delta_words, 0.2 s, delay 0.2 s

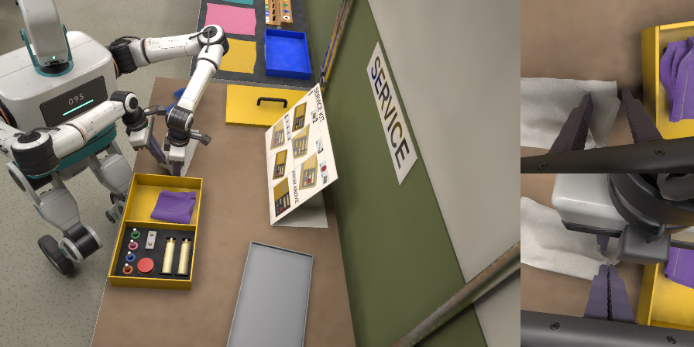R -196 1065 910, 34 94 5, 3 4 -100, 2. L -141 1115 896, -6 100 3, 2 3 -100, 46. Base. Camera 1131, 10 77 63, 99 -13 0

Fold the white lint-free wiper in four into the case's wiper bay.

R near 1 tipright 1 close 2 L left 1 down 1 away 1 tipnear 1
